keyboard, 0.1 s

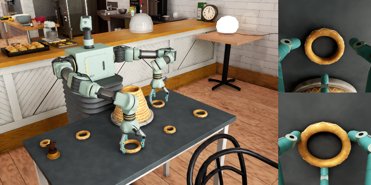R -65 743 1065, -1 100 0, -100 -1 7, 97, tips 0 -58 147, 50 28 147, -48 27 147. L 99 716 1541, 0 100 0, 97 0 -25, 104, tips 0 60 147, 51 -30 147, -52 -30 147. Base. Camera 759, -1 40 92, 100 3 0

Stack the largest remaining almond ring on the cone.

R> a1 r12 w3 x15
